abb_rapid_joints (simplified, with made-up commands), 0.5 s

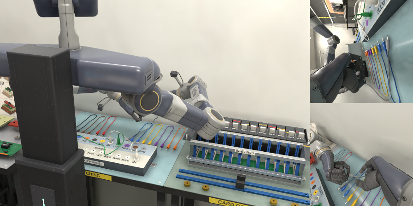R joints 43 61 -70 67 100 -69 4, 554 -110 141, -41 61 -67, 89 44 -15, 12, tips 15 28 125, 15 66 125, 6 44 75, -9 40 66, -22 39 59. L joints 27 64 -86 67 122 -56 -140, 534 -51 97, 49 -61 -63, 78 63 0, 0, tips 18 -38 106, 24 -50 107, 7 -45 63, -10 -43 56, -22 -42 51. Torso joints 559. Base. Camera -829 -551 787, 88 28 -39, 31 -95 1
T_ROB_R: MoveAbsJ [42.6,61.4,-69.6,66.7,100.5,-68.8,3.8], v10, fine, tool0;
T_ROB_R: g_MoveTo 11.8;
T_ROB_R: Set_thumb [15.3,27.9,124.5];
T_ROB_R: Set_index [15.2,65.8,125.5];
T_ROB_R: Set_middle [6.4,43.5,74.8];
T_ROB_R: Set_ring [-9.5,40.4,65.9];
T_ROB_R: Set_little [-21.5,39.1,59.3];
T_ROB_L: MoveAbsJ [26.9,63.9,-86.0,67.4,122.1,-55.8,-140.5], v10, fine, tool0;
T_ROB_L: g_MoveTo 0.0;
T_ROB_L: Set_thumb [17.8,-38.0,106.3];
T_ROB_L: Set_index [24.5,-49.9,107.2];
T_ROB_L: Set_middle [6.7,-45.4,63.2];
T_ROB_L: Set_ring [-10.2,-42.8,56.3];
T_ROB_L: Set_little [-21.9,-42.0,51.2];
Set_torso [559.2];
Set_base [0.0,0.0,0.0];

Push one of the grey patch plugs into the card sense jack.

T_ROB_R: MoveAbsJ [39.0,57.6,-70.1,67.2,98.6,-64.8,7.0], v100, fine, tool0;
T_ROB_R: g_MoveTo 12.1;
T_ROB_R: Set_thumb [15.2,27.9,124.5];
T_ROB_R: Set_index [15.0,66.1,125.5];
T_ROB_R: Set_middle [6.3,43.4,74.8];
T_ROB_R: Set_little [-21.2,38.3,58.4];
T_ROB_L: MoveAbsJ [26.6,63.6,-85.5,66.8,122.3,-56.2,-141.8], v10, fine, tool0;
T_ROB_L: Set_thumb [20.9,-46.0,102.4];
T_ROB_L: Set_index [21.1,-44.7,103.6];
T_ROB_L: Set_middle [6.8,-45.5,63.2];
T_ROB_L: Set_ring [-10.3,-43.0,56.1];
T_ROB_L: Set_little [-21.8,-41.8,51.6];
Set_base [-0.1,0.1,0.0];
